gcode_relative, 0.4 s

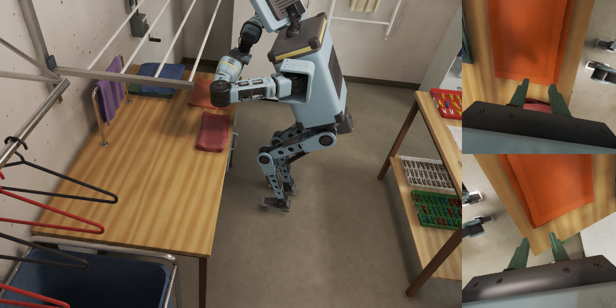R 426 -111 888, 27 0 -96, 96 -1 27, 40. L 433 116 889, 27 0 -96, -96 -1 -27, 40. Base. Camera -24 1729 1994, 17 -71 -69, -96 -29 6

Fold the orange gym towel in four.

M100 (base) 44.8 54.3 -8.4
